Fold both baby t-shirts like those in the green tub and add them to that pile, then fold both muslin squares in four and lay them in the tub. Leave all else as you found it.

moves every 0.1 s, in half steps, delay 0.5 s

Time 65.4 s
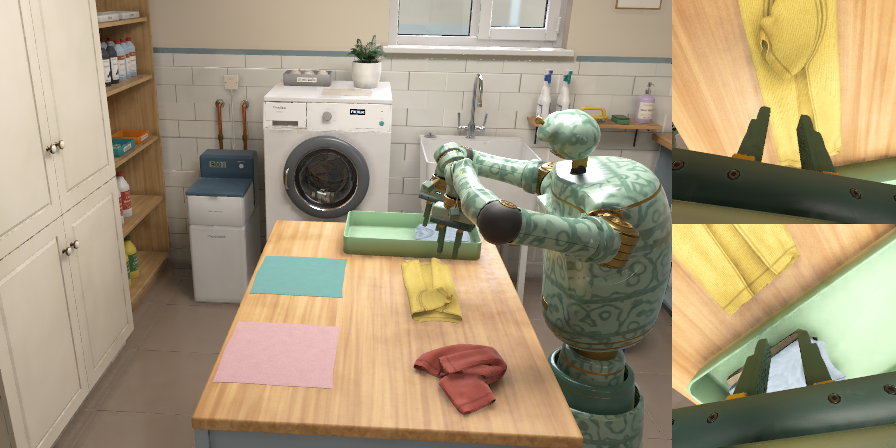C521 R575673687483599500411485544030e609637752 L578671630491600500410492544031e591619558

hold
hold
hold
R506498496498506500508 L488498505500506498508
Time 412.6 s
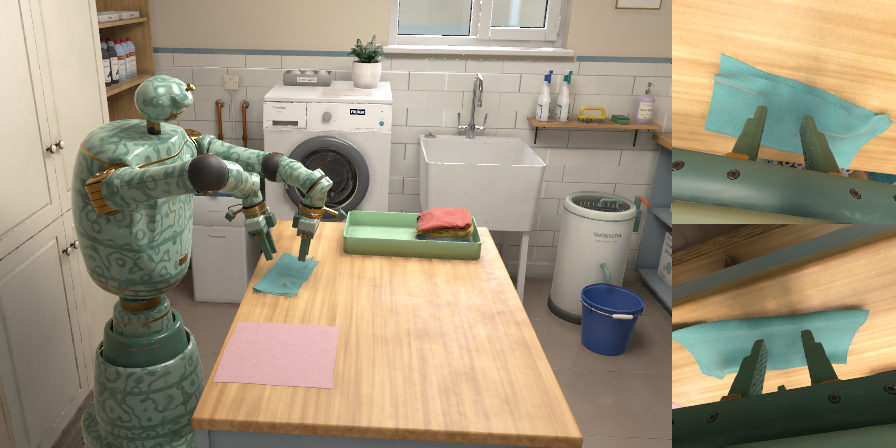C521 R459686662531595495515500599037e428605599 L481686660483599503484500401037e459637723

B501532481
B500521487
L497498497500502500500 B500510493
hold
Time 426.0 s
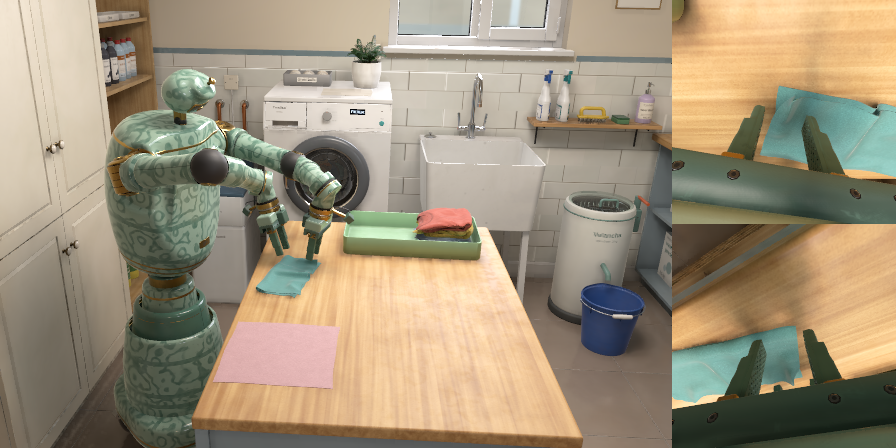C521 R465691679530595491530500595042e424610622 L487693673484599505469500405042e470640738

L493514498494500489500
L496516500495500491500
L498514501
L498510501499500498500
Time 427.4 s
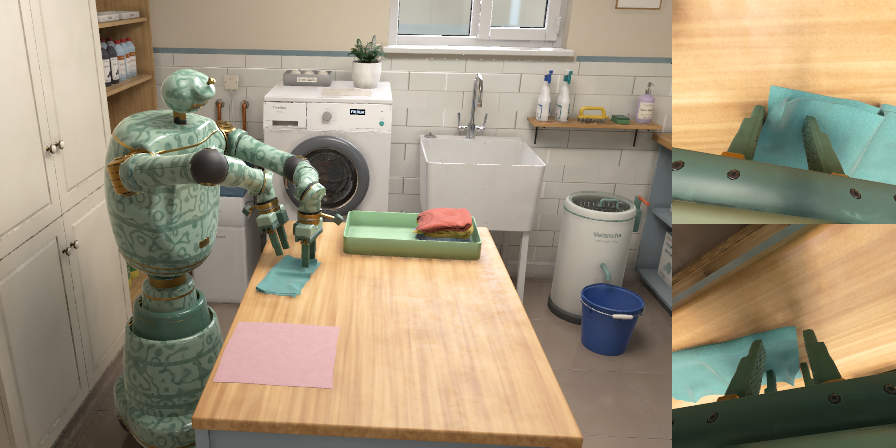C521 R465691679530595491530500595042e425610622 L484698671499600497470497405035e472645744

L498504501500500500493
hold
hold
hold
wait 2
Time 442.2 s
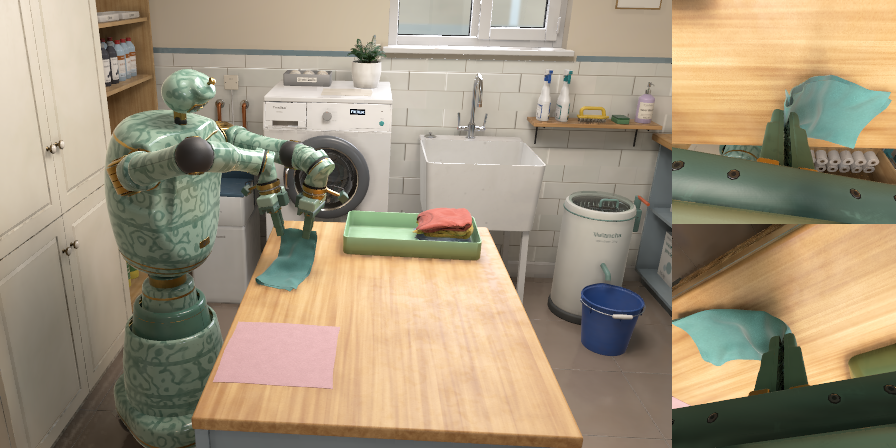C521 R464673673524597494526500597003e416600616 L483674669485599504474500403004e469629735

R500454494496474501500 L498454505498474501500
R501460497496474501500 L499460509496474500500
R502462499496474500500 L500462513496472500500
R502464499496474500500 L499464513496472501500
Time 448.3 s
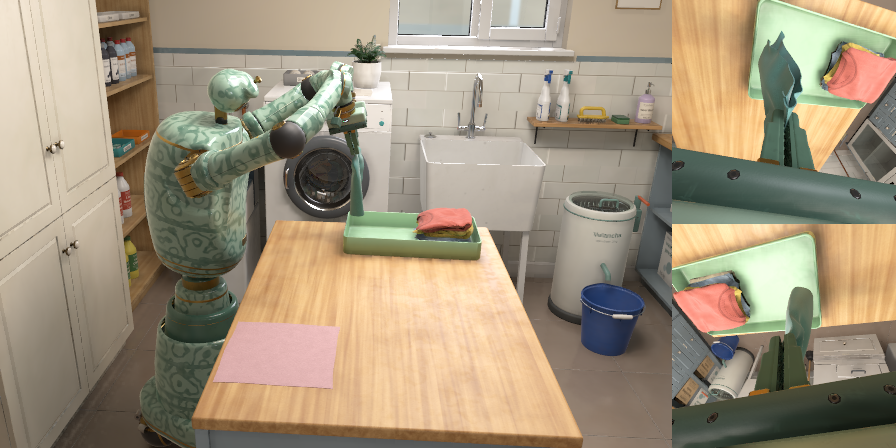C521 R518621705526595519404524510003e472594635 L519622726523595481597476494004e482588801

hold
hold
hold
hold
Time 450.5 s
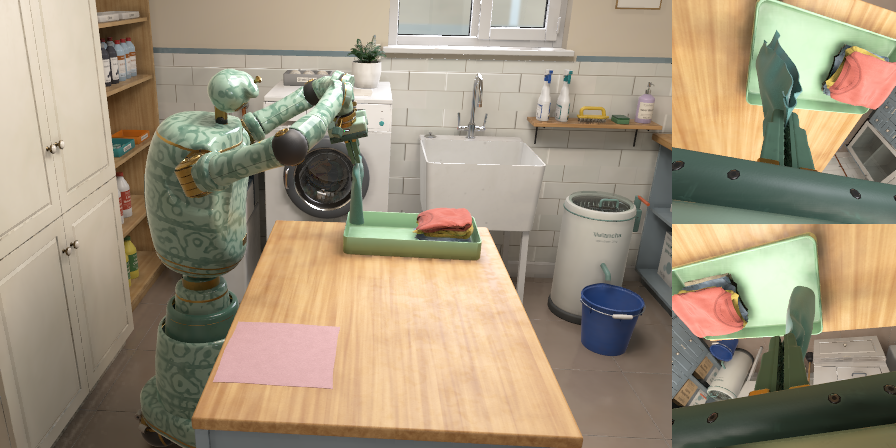C521 R520630704526595519404524510003e474600632 L520631725523596481597476495004e485593802

R524536496 L524536496
R526534498 L526534498
R528532498 L528532498
R530532496 L530532498
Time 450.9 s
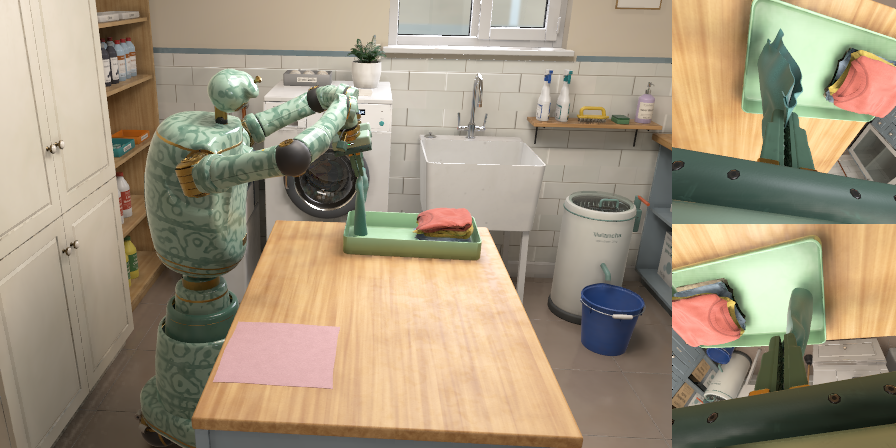C521 R523640703524595519403523510003e476607632 L524641725522596481597477495004e487599802

R530530498 L532530496
R534528497500500498500 L534528497498498498500
R536528497 L536526497
R536526497500500498500 L536526497
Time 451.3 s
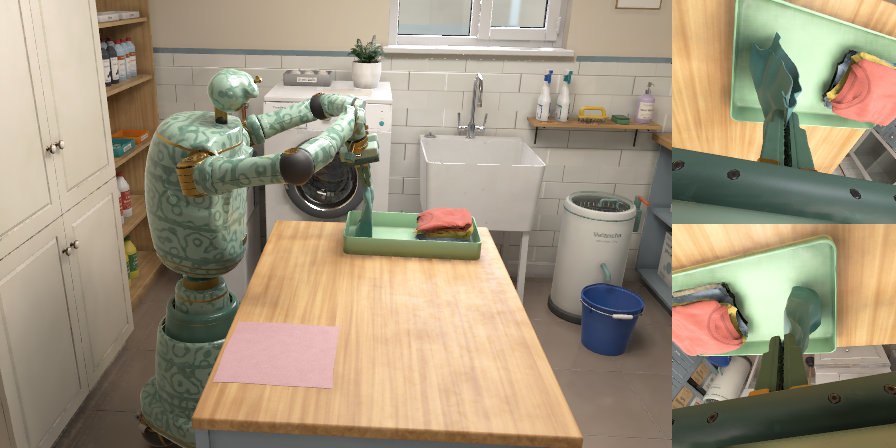C521 R529648702524595519403522510003e478613633 L530649724521596481597477495004e490605800

R530520498 L530520498
R522512498 L522512498500500498500
R510504499500500498500 L512504499
hold
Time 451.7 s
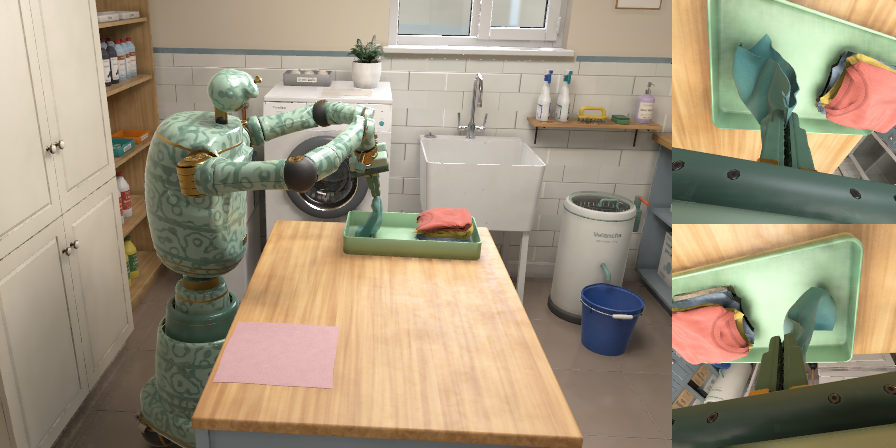C521 R537655701524595519403523510003e480618636 L538656723522596481597477495004e492610797

L498498500500498498500
hold
L498498500
hold
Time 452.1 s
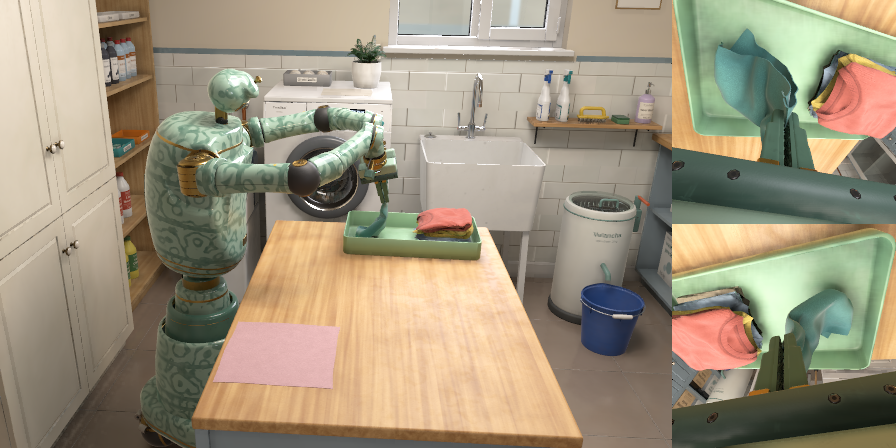C521 R542658701525595519403523510003e481620638 L543659723522596481597476495004e493613794

hold
hold
L498496500
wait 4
R508506499 L506506500
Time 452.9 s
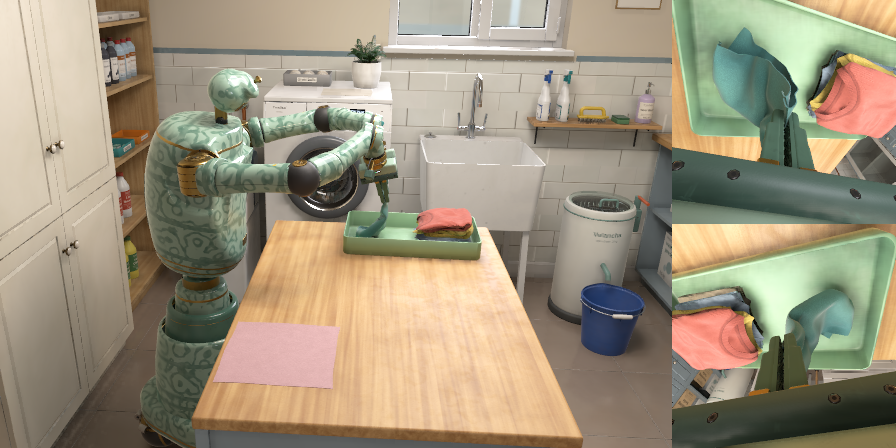C521 R542658701525595519403524510003e481620638 L543659723523595481597476495004e493613794

R516512499500500498500 L516512499
R526520498 L526520498500500498500
R534526497500500498500 L534526497
R536528497500500496500 L536528497500500496500
R536528497 L536526497
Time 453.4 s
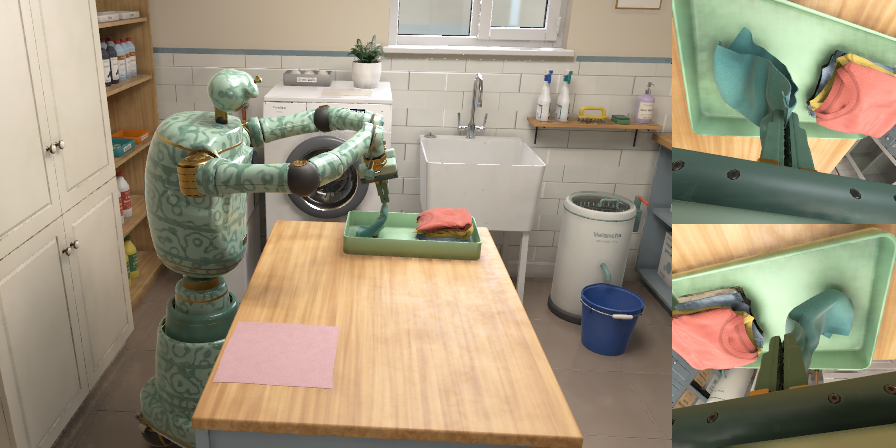C521 R543659701525595519403524510003e482621638 L543659723523595481597476495004e493614794

R534528497500500496500 L536526495500498496500
R534526497 L536526497
R528520498 L528522498
R520514498500500496500 L520514498500500496500
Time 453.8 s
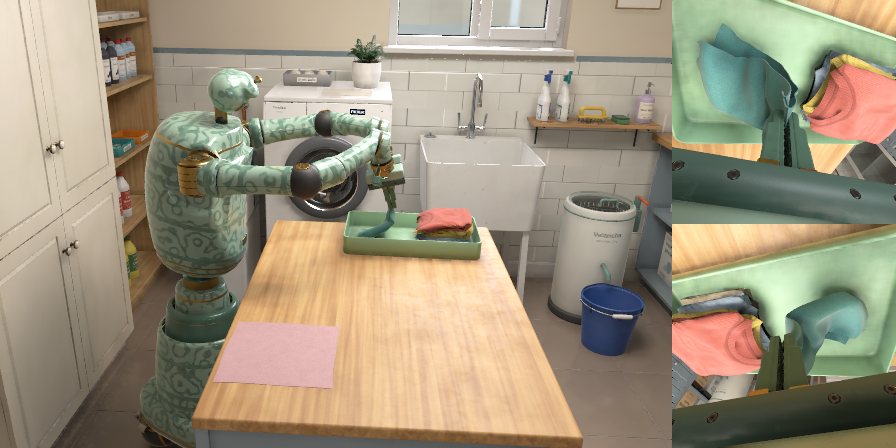C521 R550664700526595518404525510003e483625642 L551665722524595481597475495004e494618790

R510506499 L510506499
L502500500
hold
hold
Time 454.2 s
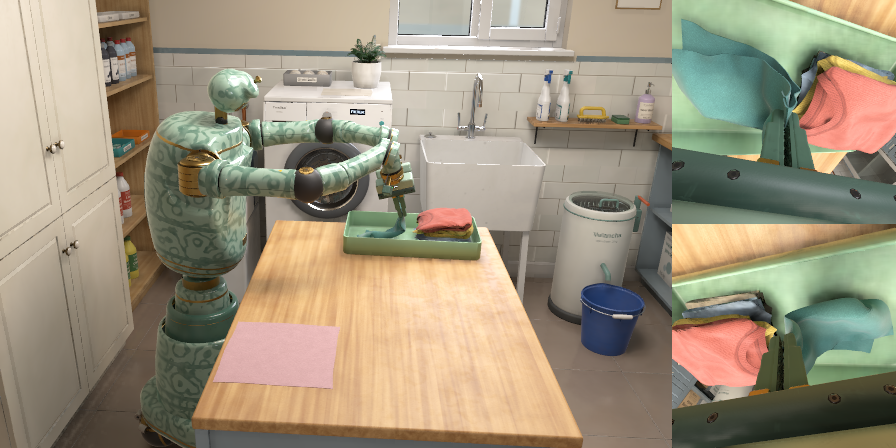C521 R557670700527594518404526510003e484628647 L558671722525595481596474496004e495622785

R490490501 L490490501
R480480502500500502500 L480480502
R470470502 L470468502500500502500
R464462503500500502500 L462462503500500504500
R460458503500498504500 L460458503500500504500
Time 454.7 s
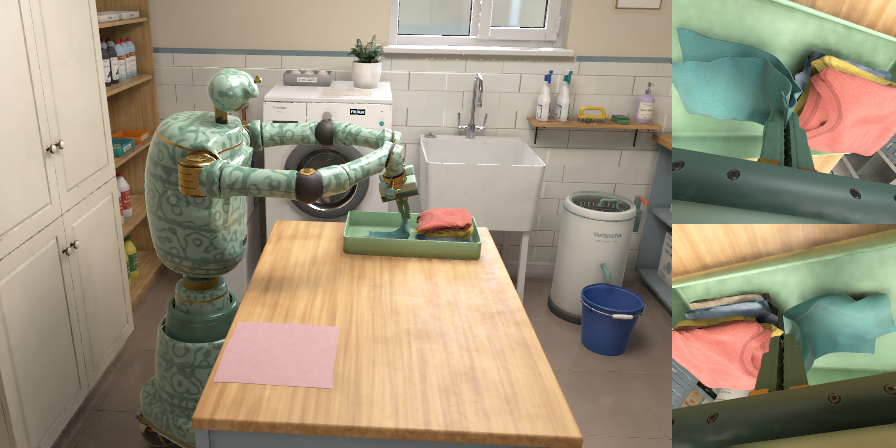C521 R559671700529594518404528510003e484629648 L559672721526595481596472495004e495623784

R460458503 L460458503e494466523
R460458503500500504500 L460458505500500504500
R460458503500500504500 L460458503
R460456503 L460456503
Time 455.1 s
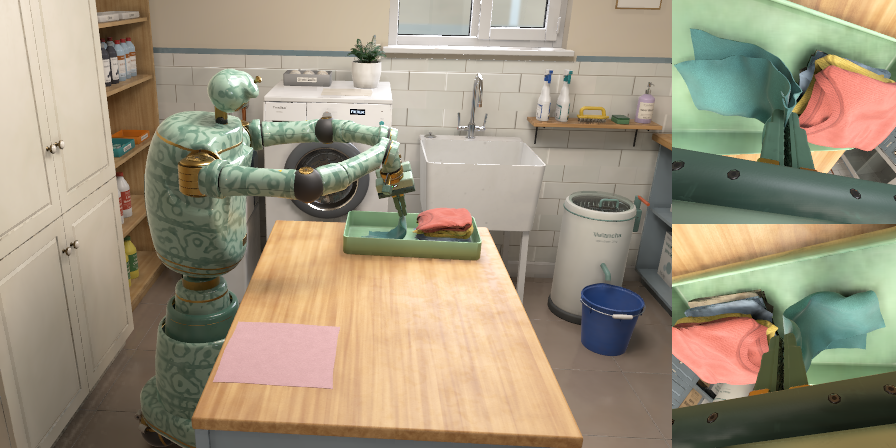C521 R554666700529594518404527510003e483626644 L555667722526595481596473495004e495619788

R460458503 L460456503
R460458503 L460458503
R460456503 L460458503
R462458501 L462458503
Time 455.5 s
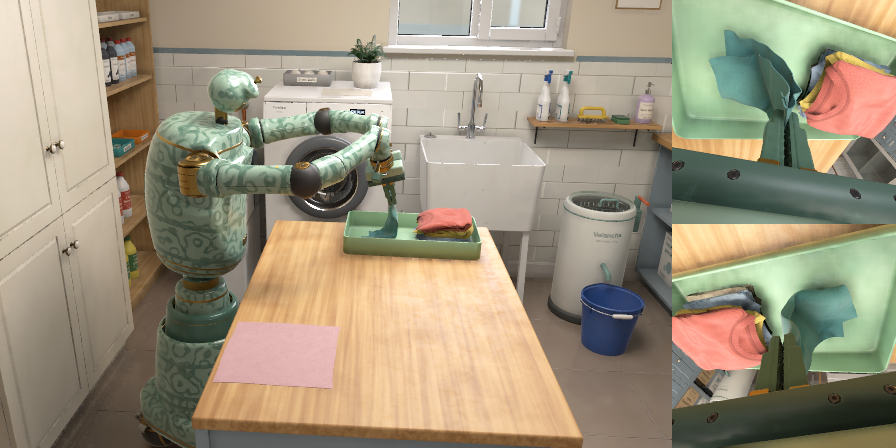C521 R546657701526595519404525510003e482620639 L546658723524595481597475495004e493612793

R462458503 L462456503
R464456503 L464454505
R466454503 L466454505
R470448502 L468448502
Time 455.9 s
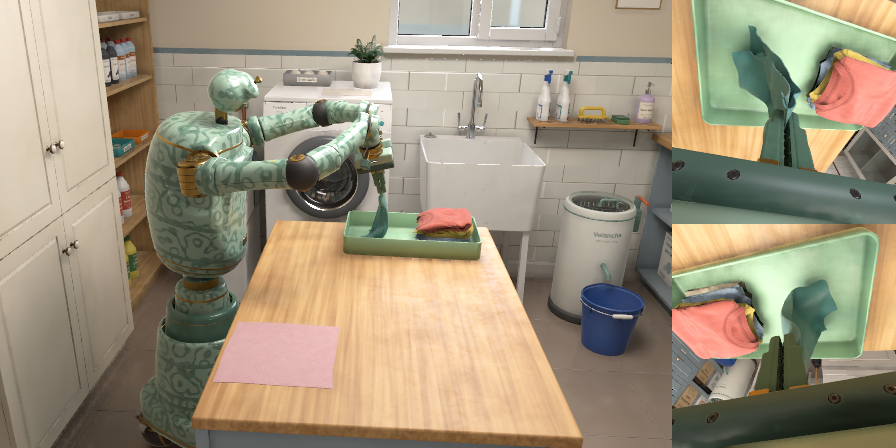C521 R537648701526595519404525510003e480614636 L538649723524595481597475495004e491606797

R472442500 L472442502
R472440502 L474440502
R474442502 L472442502
R472454502 L470454502
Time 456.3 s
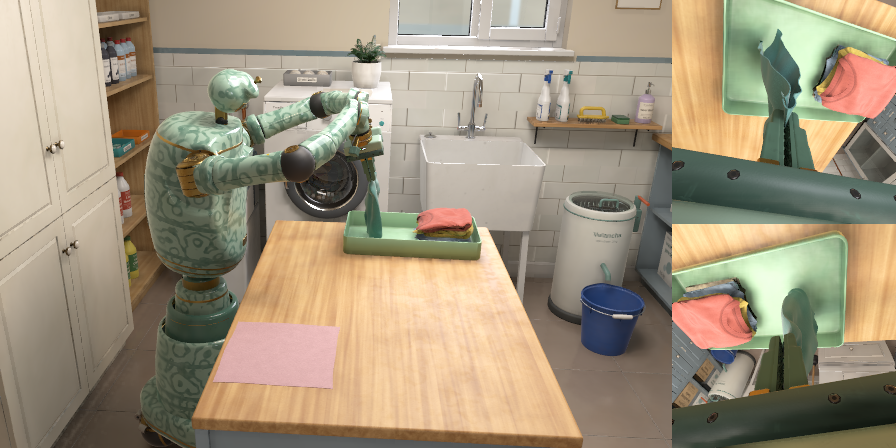C521 R529638702526595519404525510003e477607634 L530639724524595481597475495004e488599799

R468468502 L468466502500500502500
R458484501498500502500 L458482505
R448494502498498506500 L448496506500500504500
R444498504 L444500506500500506500
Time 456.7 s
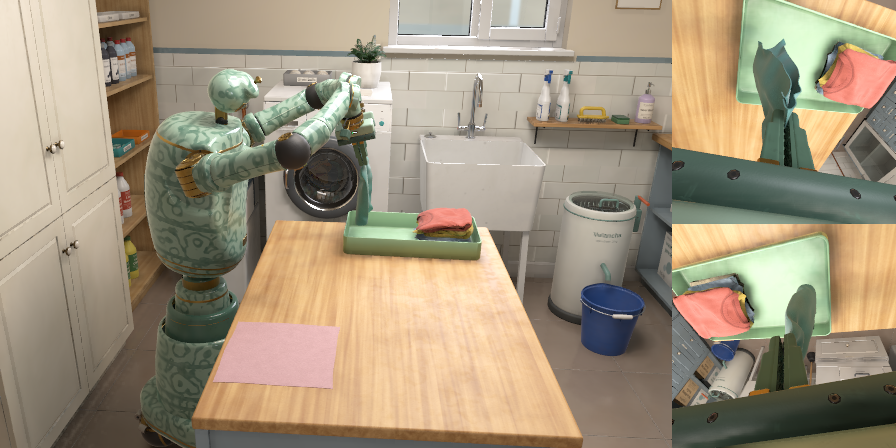C521 R523626703526595519404524510003e474598634 L524626724523595481597475495004e484591799

R448504502500500506500 L448504504500502506500
R460522501501500508500 L460520503500502506500
R472542502 L472540504500500506500
R486554501500498504500 L486554503500500506500
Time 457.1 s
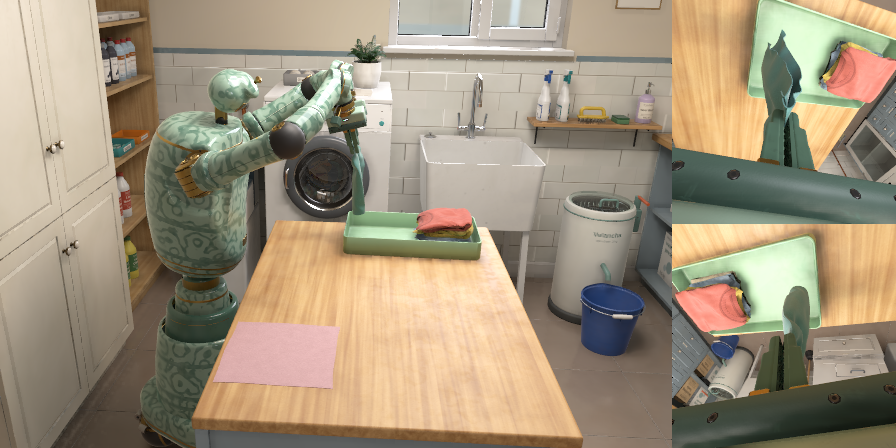C521 R515620703525595519403524510003e471594632 L516620725523596481597476496004e481587802

R498558500500498504500 L498558500
R514550497 L514550499
R530540496 L530540498
R544522497500500498500 L544522497500498498500
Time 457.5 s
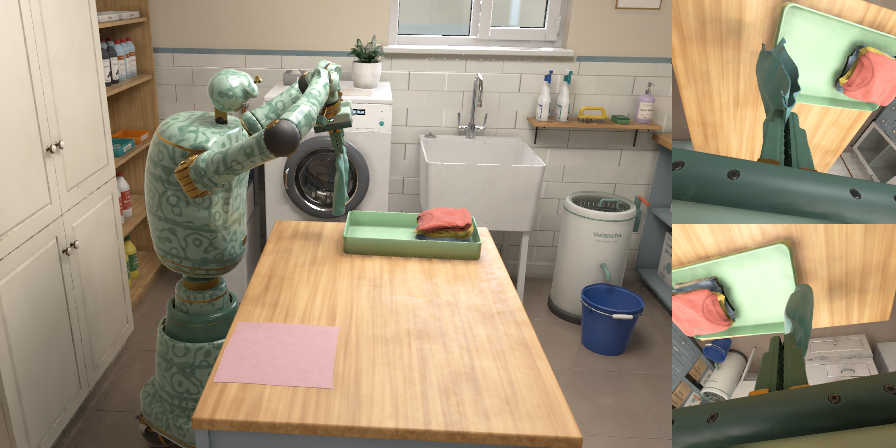C521 R505623704521596519402520510003e470594629 L506624726519596481598480494004e480587805

R552510496500502496500 L554508496500498496500
R556504496500500494500 L556504496500500494500
R558504496500500494500 L558504496500500494500
R556508496 L556510496
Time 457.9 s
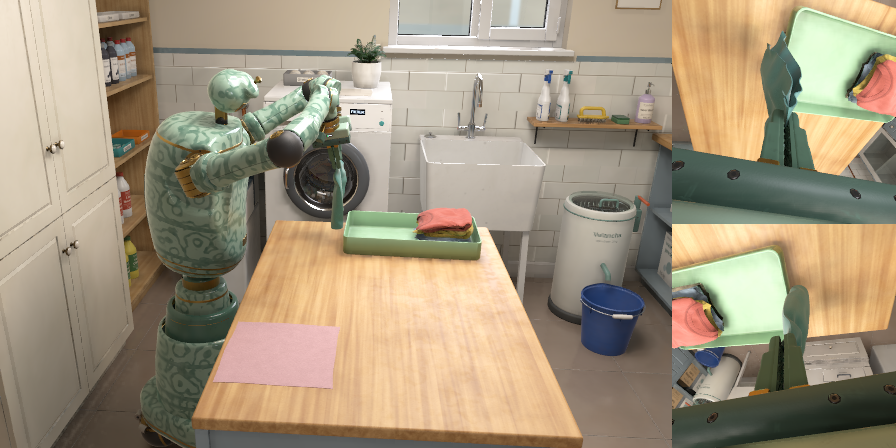C521 R506634704519596520402518509003e472601628 L507635725516597481598482494004e484594805

R552514496500500496500 L554514496500498496500
R552520496500500494500 L552520496500498494500
R548524496500500494500 L548524496
R538522499 L540522497500500496500
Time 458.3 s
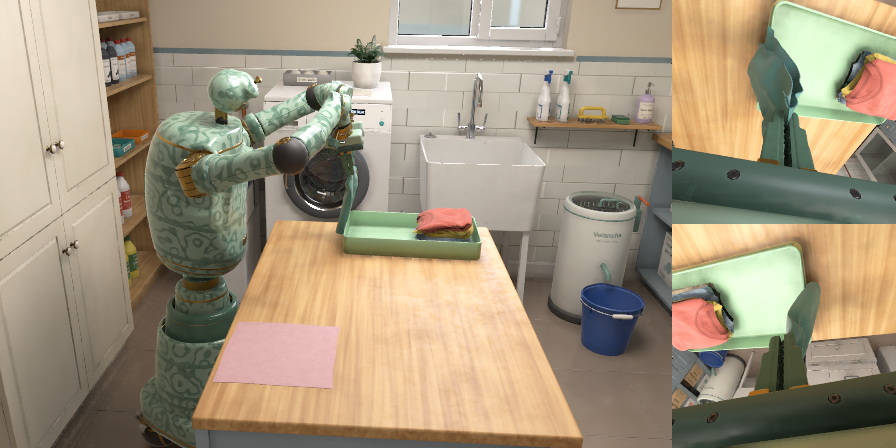C521 R520637703522596519402520509003e475605631 L520638724519596481598480494004e487597802

R528516500500500496500 L528518498500500496500
R514508499 L514508499
hold
hold
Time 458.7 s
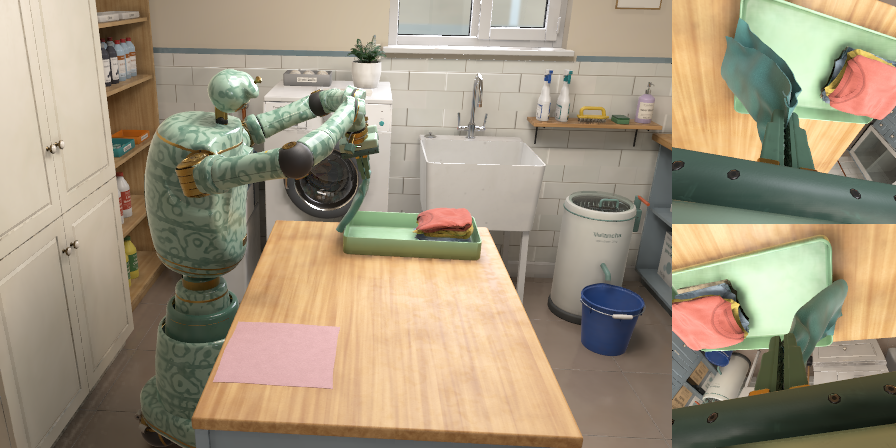C521 R530641702524595519403522509003e478609635 L530642724521596481597478495004e490602798

hold
hold
hold
hold
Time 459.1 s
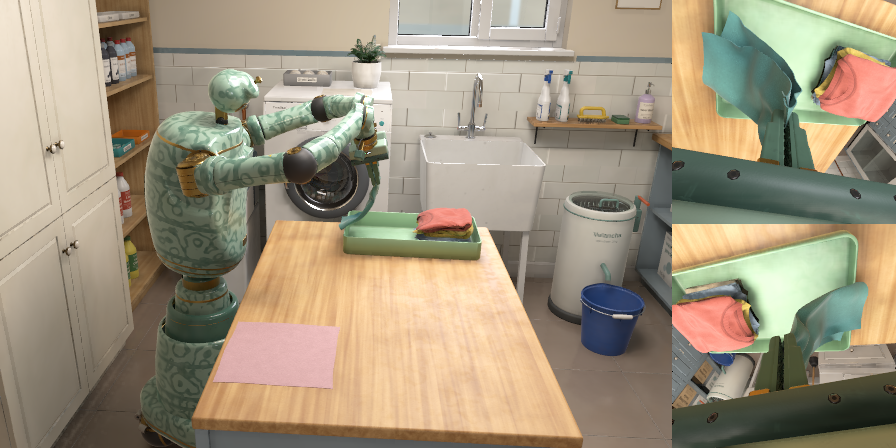C521 R535644702525595519403524510003e479612636 L536645723523596481597476495004e491605797

hold
hold
hold
hold
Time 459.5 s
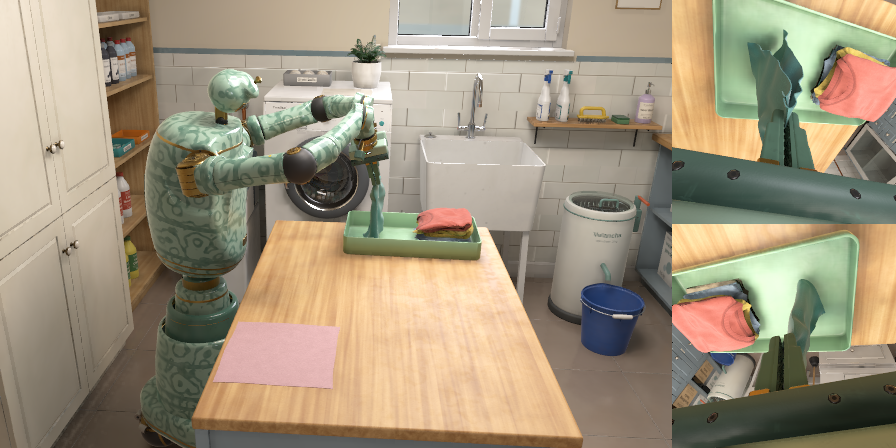C521 R535644702526595519403524510003e479612636 L536645723523596481597476495004e491605797

hold
hold
hold
hold
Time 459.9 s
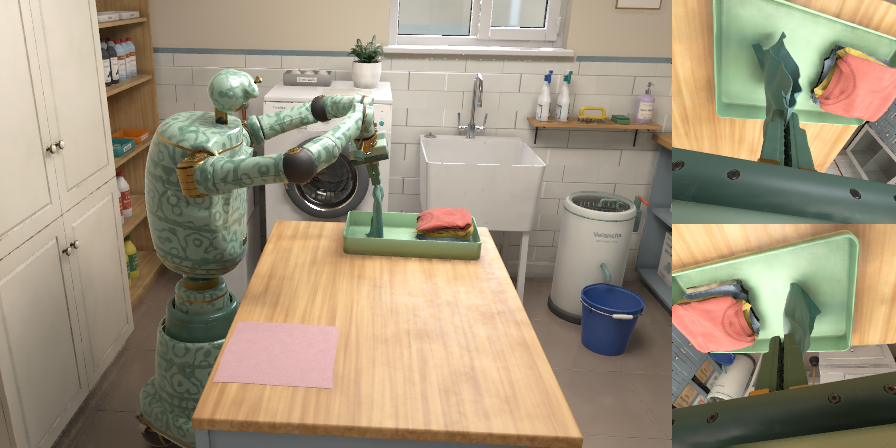C521 R535644702526595519403524510003e479612636 L536645723523596481597476495004e491605797

hold
hold
hold
hold
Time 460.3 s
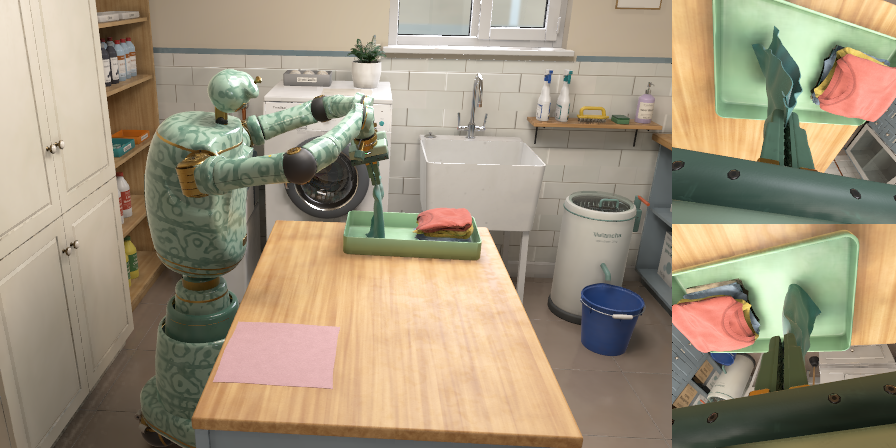C521 R535644702526595519403524510003e479612636 L536645723523596481597476495004e491605797

hold
hold
hold
hold
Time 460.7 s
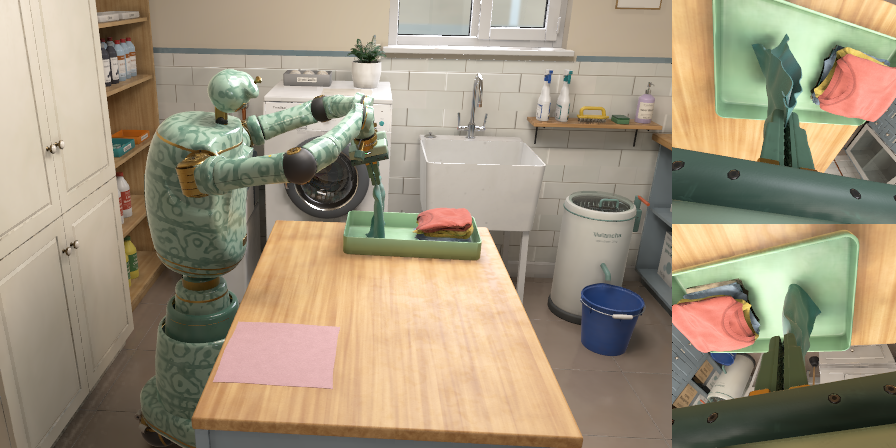C521 R535644702526595519403524510003e479612636 L536645723523596481597476495004e491605797

hold
hold
hold
hold
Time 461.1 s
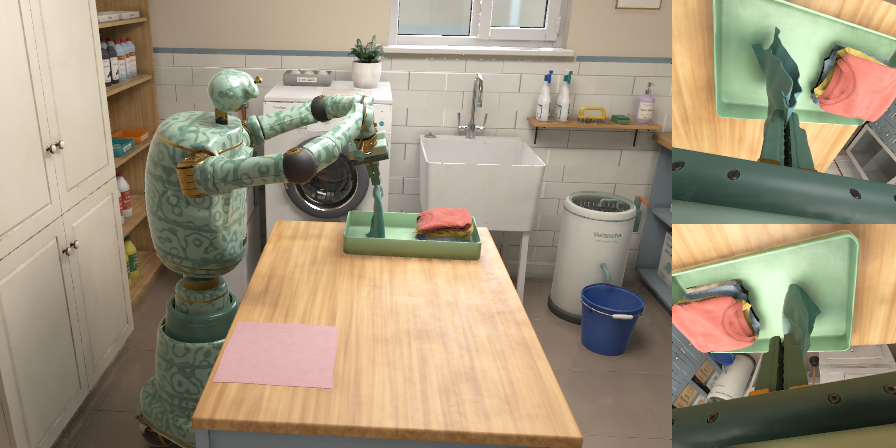C521 R535644702526595519403524510003e479612636 L536645723523596481597476495004e491605797

hold
hold
hold
hold
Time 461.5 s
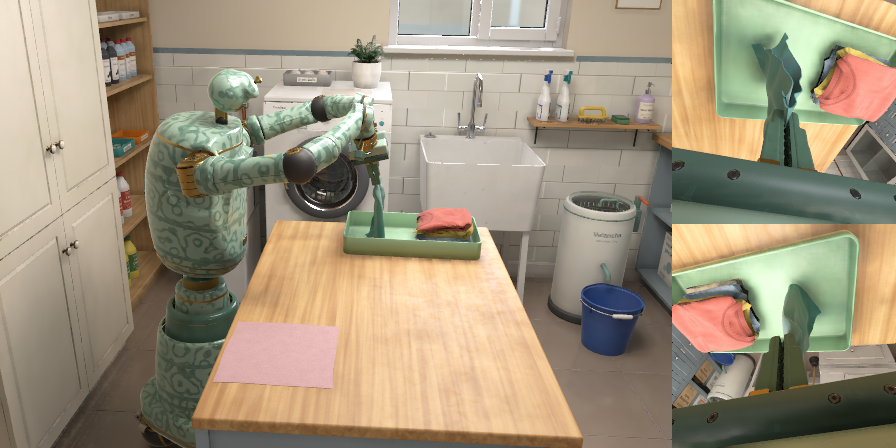C521 R535644702526595519403524510003e479612636 L536645723523596481597476495004e491605797

hold
hold
hold
hold
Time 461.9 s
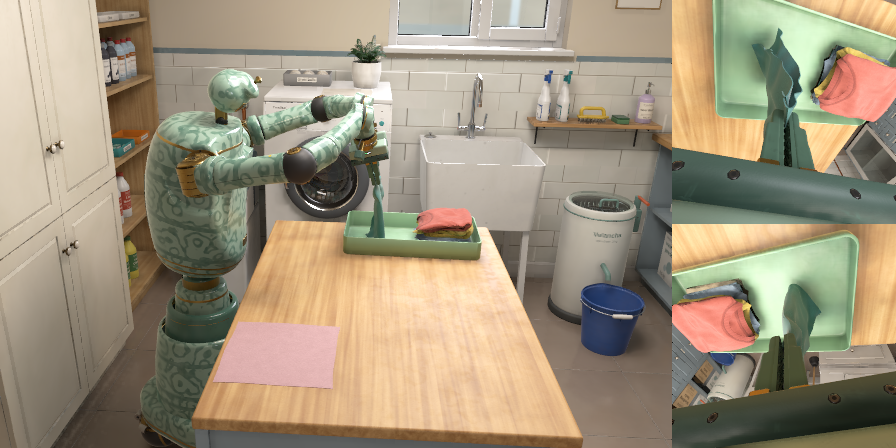C521 R535644702526595519403524510003e479612636 L536645723523596481597476495004e491605797

R496484500 L496484500
R492468501 L492466501
R486452501 L486450501
R480442502 L480442502
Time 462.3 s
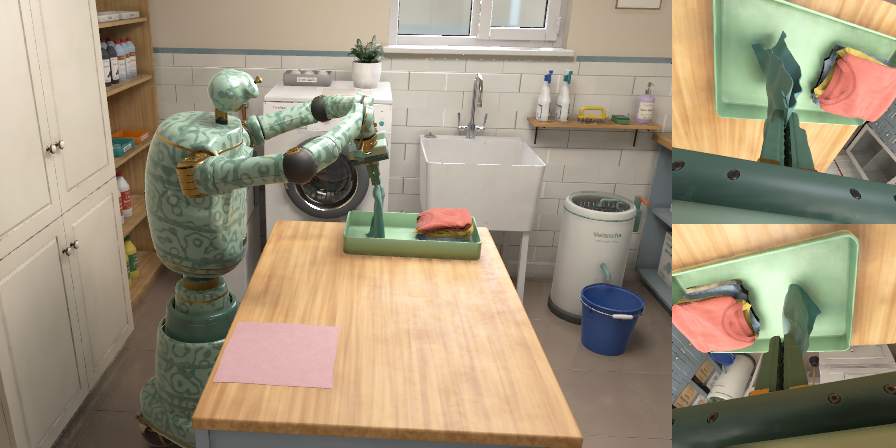C521 R535644702526595519403524510003e479612636 L536645723523596481597476495004e491605797

R476442502 L474444502
R472448502 L470448502
R468458502 L468456502
R464464503500500502500 L464464503e483468509
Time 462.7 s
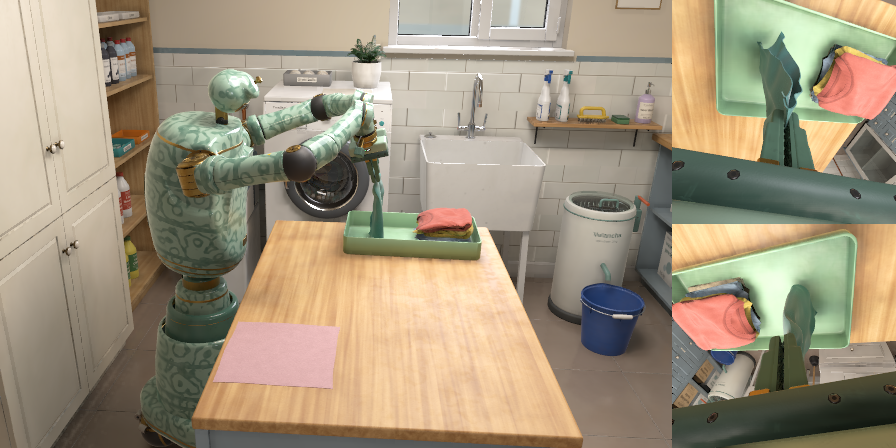C521 R534640702525595519403524510003e478608636 L535640723523596481597476495004e489601796

R456470501500500504500 L456470505500500502500e481468514
R448474504 L448472506500500504500
R442480504500498504500 L442480504500500506500
R440486503498498506500 L440486505500500506500
